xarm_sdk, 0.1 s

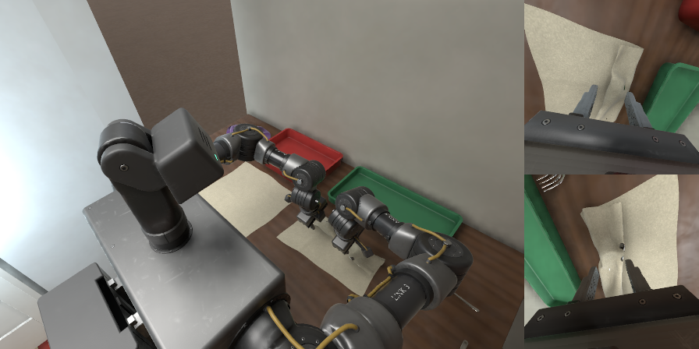R 537 -75 894, 34 0 -94, -94 -1 -34, 49. L 536 74 894, 34 1 -94, 94 1 34, 49. Base. Camera 8 -310 1755, 45 58 -68, 73 -67 -9
right.set_servo_cartesian([536.7, -74.5, 894.0, -160.3, -0.2, -89.6])
right.set_gripper_position(375)
left.set_servo_cartesian([536.0, 74.2, 893.7, 160.1, -0.3, 90.7])
left.set_gripper_position(382)
base.move(0.0, 0.0, 0.0)

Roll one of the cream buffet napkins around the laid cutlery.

right.set_servo_cartesian([555.5, -91.0, 904.4, -169.9, -0.2, -89.6])
right.set_gripper_position(363)
left.set_servo_cartesian([554.7, 89.6, 904.4, 169.6, -0.1, 90.6])
left.set_gripper_position(371)
base.move(0.2, 0.0, 0.0)
